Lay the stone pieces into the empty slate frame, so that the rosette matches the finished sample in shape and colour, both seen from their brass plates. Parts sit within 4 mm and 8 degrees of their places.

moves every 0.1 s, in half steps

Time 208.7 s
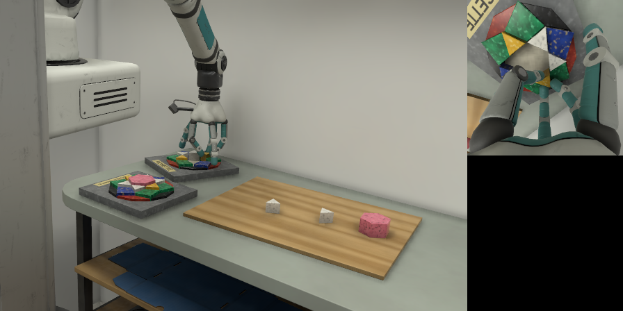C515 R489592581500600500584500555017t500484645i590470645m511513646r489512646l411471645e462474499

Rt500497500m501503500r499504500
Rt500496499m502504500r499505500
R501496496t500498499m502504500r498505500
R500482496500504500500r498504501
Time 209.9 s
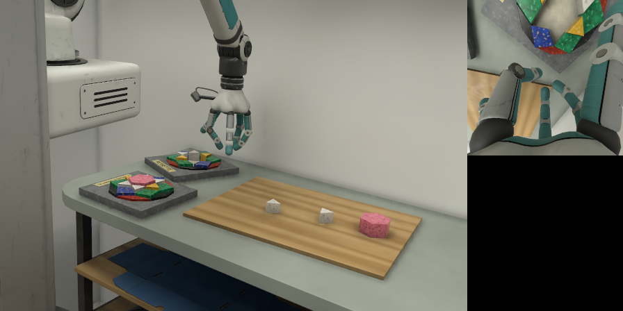C515 R506580559500600500595500531027t500478646i610464631m513517646r487518646l388464630e470453488

R564498411498522499500i503499497
R563498413500522500500i502500498
R565498414500520500500
R565500414500520500500i502499498
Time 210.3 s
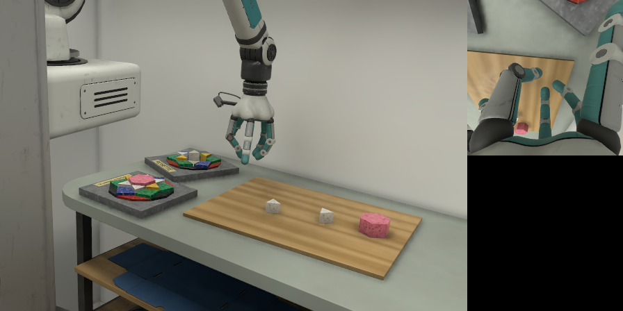C515 R518580543500600500599500517027t500478647i611464631m513517646r487518646l388463630e478446479

R565498414498522499500i503499497
R563498413498522499500
R563498413500520500500i501500498
R563498413500520500500
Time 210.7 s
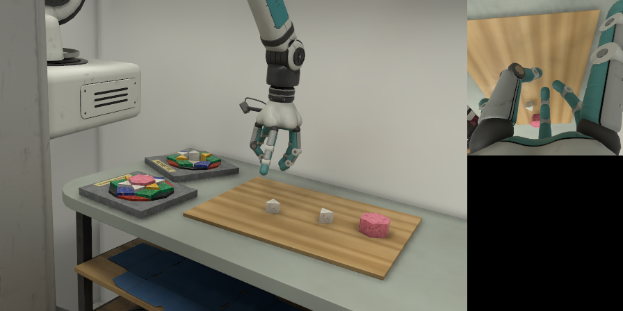C515 R534580522500600500600500499027t500478647i611464631m513517646r487518646l388463630e486443470

R563498413498520499500i502499498
R563498413498520499500i502499498
R560498414501522498500
R559500418501522498500i502499498
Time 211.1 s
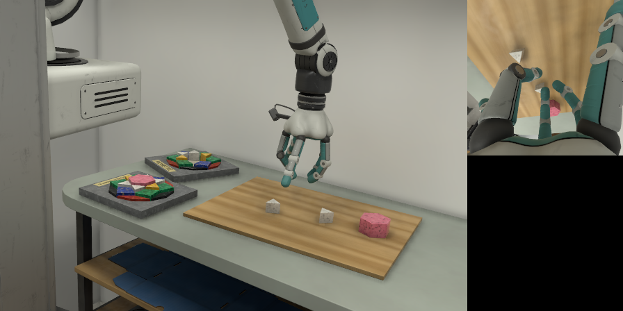C515 R548580503500600500599500483027t500478647i611464631m513517646r487518646l388463630e493442461

R554500425498520499500i503499497
R540504443498518499500
R527504464500514500500i502500498
R512504481500508500500
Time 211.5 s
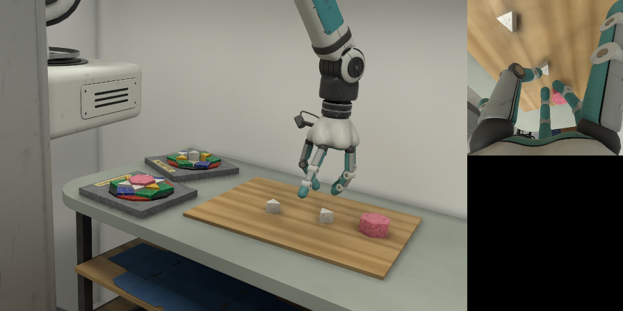C515 R557581490500600500595500470027t500478647i612464630m513517646r487518646l388463630e498443455

R503500493
Ri503499497
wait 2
Ri502499498
R496498499
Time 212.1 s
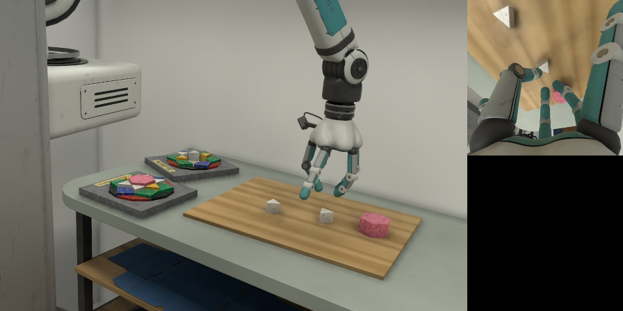C515 R558581489500600500595500469027t500478647i612464630m513517646r487518646l388463630e498443454

R494498500
hold
hold
hold
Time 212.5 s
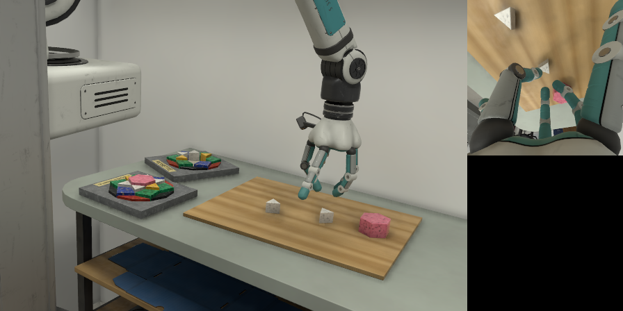C515 R557581490500600500595500469027t500478647i613463629m513517646r487518646l388463630e498443454

R498522499
R498546499
R498552499
R501544498t500502500m499500500r500499500
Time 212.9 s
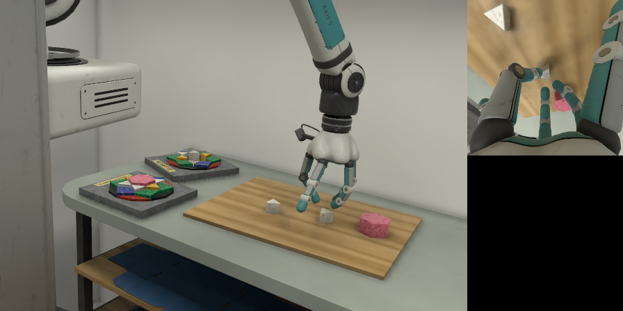C515 R557589490500600500595500469027t500478647i613463629m513517646r487518646l388463630e501448456

R499530497t500505500m497497500r502497500
R497514497
R498504499t500505500r502497500
Rt500505500m498497500r503497500
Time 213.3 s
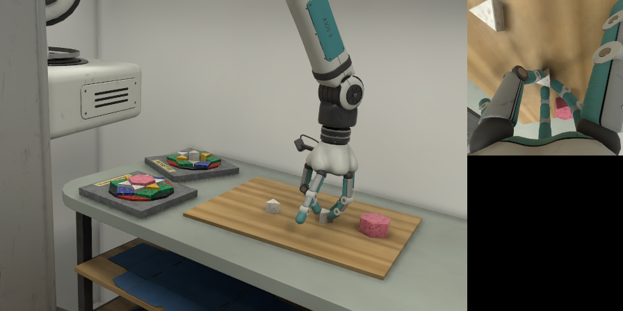C515 R557594489500600500595500469020t500483647i613463629m511515646r489515646l388463630e502452457

Rt500505500m498497500r503497500
Rt500500499m497496500r501498500
Rt500505497i499500501m498497498r502497498
Rt500510494i496501503m496494495r505493495l503501502
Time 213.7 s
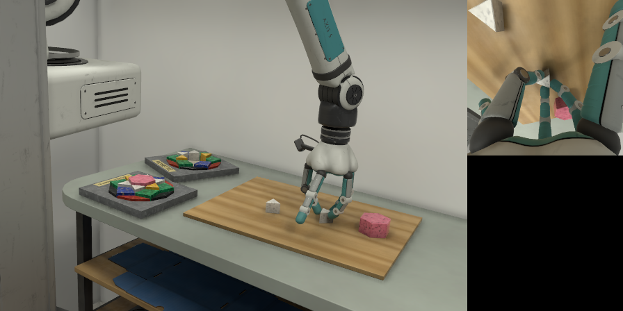C515 R557594490500600500595500469017t500484647i613463629m510514647r489514647l388463630e502452457

R498496499500502500500t500513493i493502506m495493494r506493494l506502505
R498480499t500511494l508503507
R495462502t500511494i494502505m494493495r506493495l506502505
R480446518500502500500i494502505l503501503
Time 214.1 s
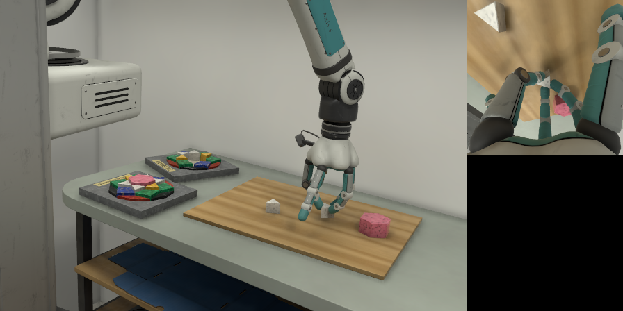C515 R557590490500600500595500468015t500487646i606465635m510513646r490513646l397467638e501449456

R463440539500504500500i494502505r506492495l503501502
R444458564500504500500t500511494i494502504m494492495
R430482578500504500500i495502504m493492495l503501502
R427496585500504500500i497501502l503501502
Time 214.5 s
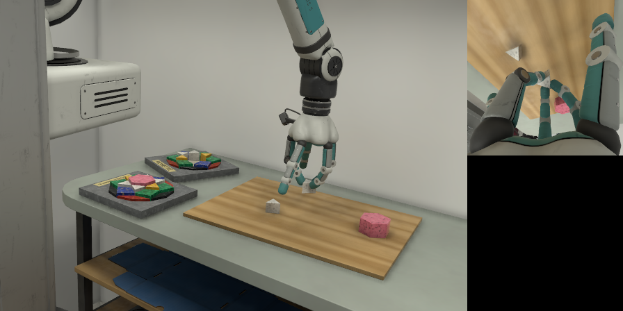C515 R546582503500600500594500465015t500487646i599468640m510513646r490513646l400468640e493442462

R427498585500504500500i497501502l503501502
R425498584i500500499
R426498582502502501500
R428498583502504501500
